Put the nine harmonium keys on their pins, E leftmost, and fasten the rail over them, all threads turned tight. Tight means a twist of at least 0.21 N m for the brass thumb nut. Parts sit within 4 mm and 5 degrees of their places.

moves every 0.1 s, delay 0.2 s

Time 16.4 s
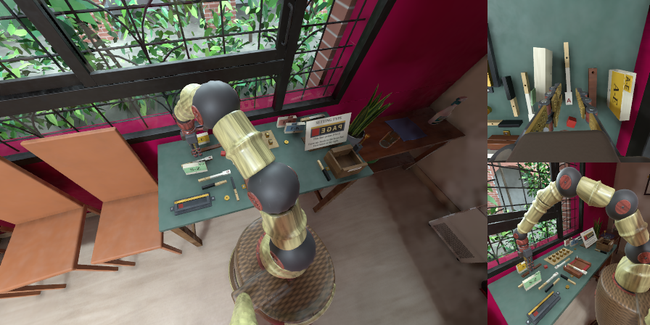C558 R436702395501600500468500595032e486566328

R502512499
hold
hold
hold
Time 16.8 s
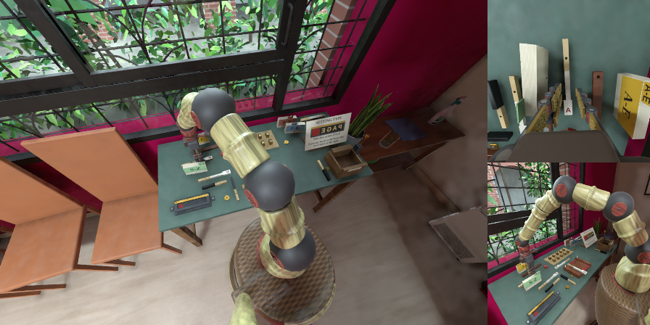C558 R436712395500600500467500595032e483572332

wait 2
R502499501
hold
R502498500
hold
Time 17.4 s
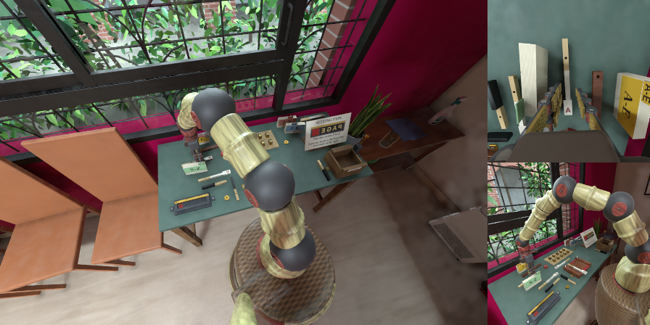C558 R436712396500600501468499595032e483572332

hold
hold
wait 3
R499502498
R498506497
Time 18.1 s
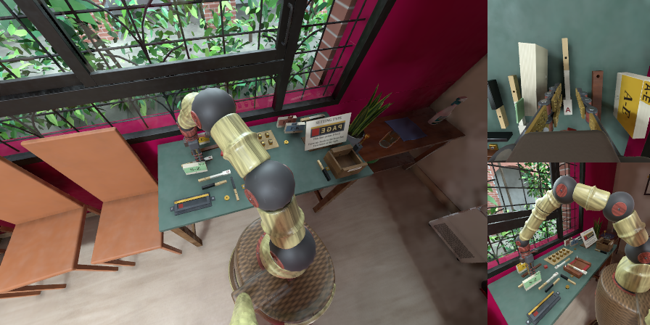C558 R436712396500600501468499595032e483572332

R497510496
R498510497500499500500
R499509497
R501507498
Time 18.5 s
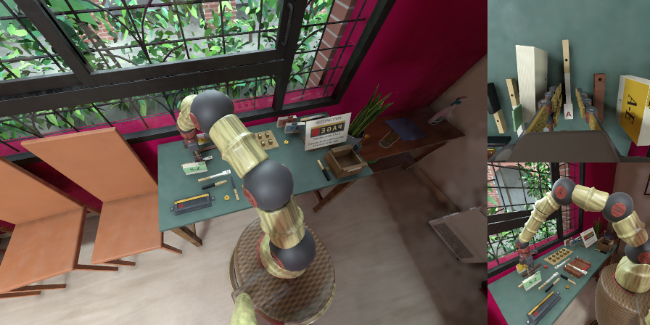C558 R434715395500600501468500595032e482574333

R501504499
hold
hold
R502498500500500501476
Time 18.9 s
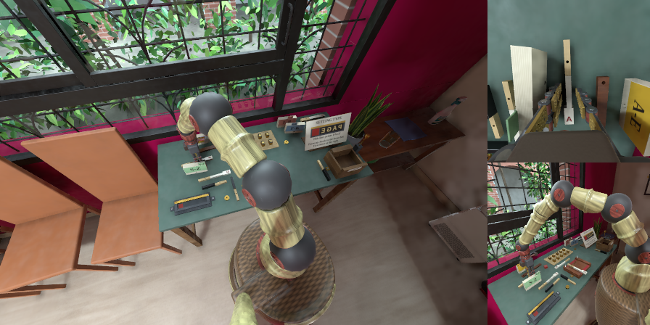C558 R434718394500600500467500594032e481576333

hold
hold
R501498499
hold
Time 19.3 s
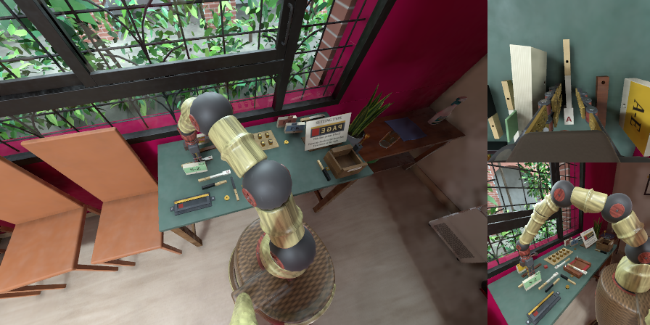C558 R434718395500600500467500594030e481576333

hold
hold
hold
hold
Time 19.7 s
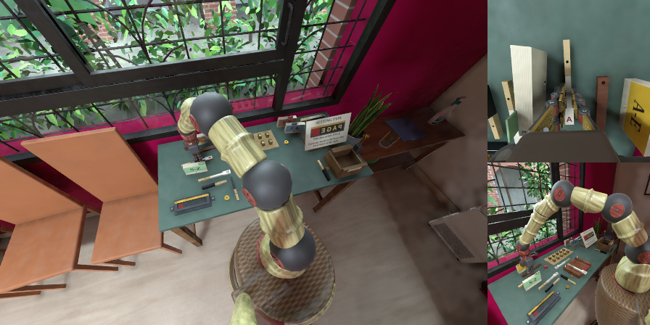C558 R434718394500600500467500594012e481576333

hold
R501491500500501500500
R501482500500503500500
R501470500500507500500
R502463498500511500500
R504453498500516500500
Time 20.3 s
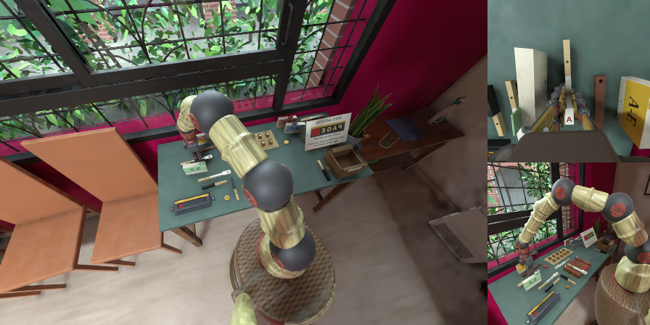C558 R434713394500600500471500596012e483573331

R509450497499519500500
R519456494499521500500
R532468489499522500500
R546484483499523500500
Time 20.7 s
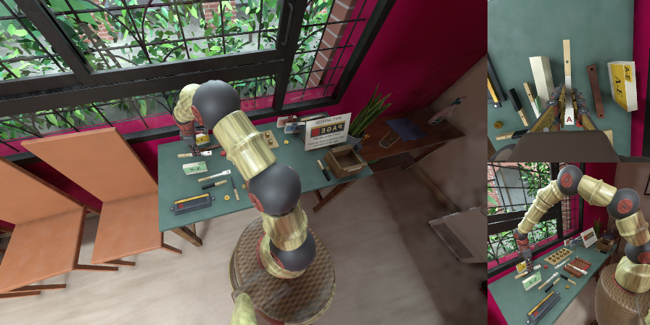C558 R437695394499600501495499600012e489562326

R557494480500523500500
R563500477500523500500
R564502477499522499500
R563502477499522499500
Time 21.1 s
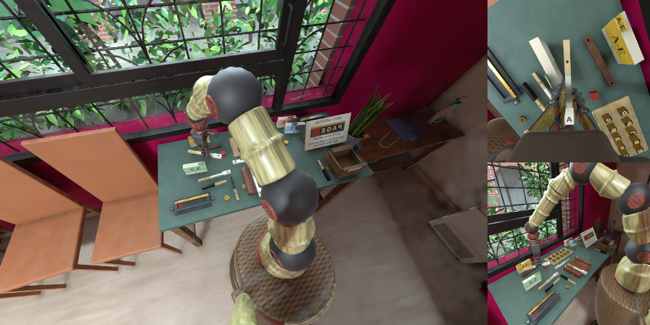C558 R457692386499600501527499596012e500552319

R563503478499523499500
R563503477500523499500
R564502477500523499500
R564502477500522499500
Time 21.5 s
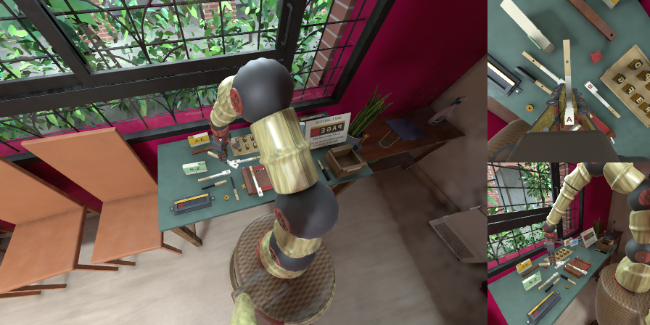C558 R482693377499600501556500583012e512545312

R564502477499522500500
R564503477499522499500
R563503478500523499500
R559504479500522499500
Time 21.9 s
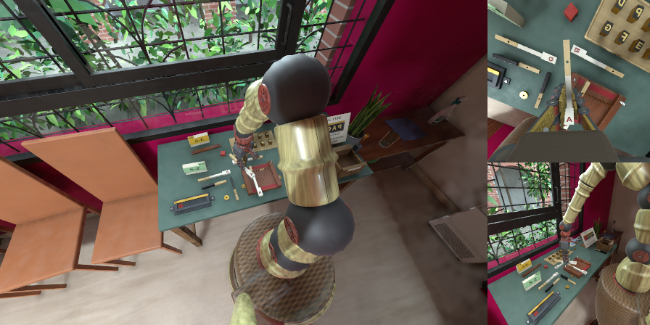C558 R503694368498600500576501565012e521542308

R553507480500521499500
R540513485499518499500
R526519491499515498500
R513519496500511498500
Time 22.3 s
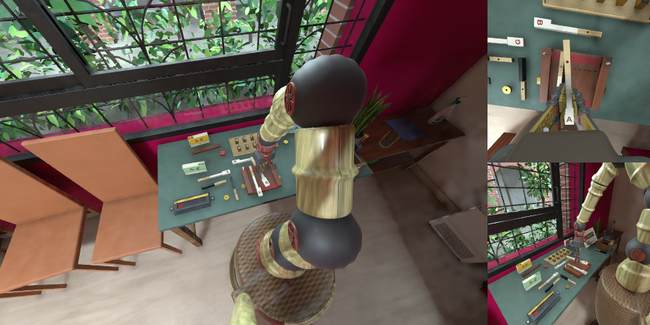C558 R527698360498600501593501537012e532540303

R505513499501507499500
R501507499
R501503498500502500500
R501501499
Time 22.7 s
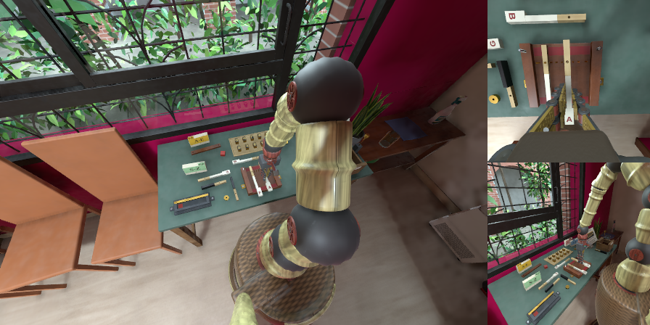C558 R530704358500600501597500526012e533543307

hold
hold
hold
hold
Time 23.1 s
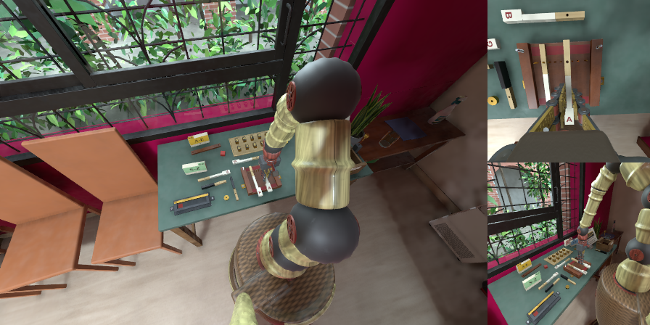C558 R531705358500600501597500525012e533544308

hold
hold
R499498499
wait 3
R500499499
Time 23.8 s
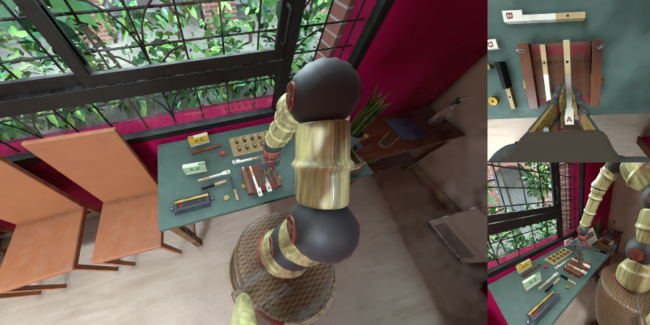C558 R530705358500600501597500525012e533544308

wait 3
R500499499
R500501499
R500503498
R500504499
R500504499
R500504499
